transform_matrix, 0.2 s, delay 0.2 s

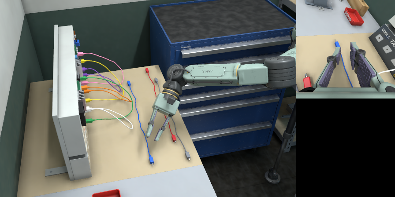R 843 338 75, 39 75 -54, 90 -18 40, 23. Base. Camera 814 1185 914, 4 -78 -62, -100 -3 -3
matrix: -0.206 0.900 0.385 0.843 0.636 -0.176 0.751 0.338 0.744 0.400 -0.536 0.075; gripper: 0.023
base: 0.000 0.000 0.000

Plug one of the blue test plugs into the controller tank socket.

matrix: -0.336 0.936 0.105 0.839 0.489 0.078 0.869 0.362 0.805 0.343 -0.484 0.069
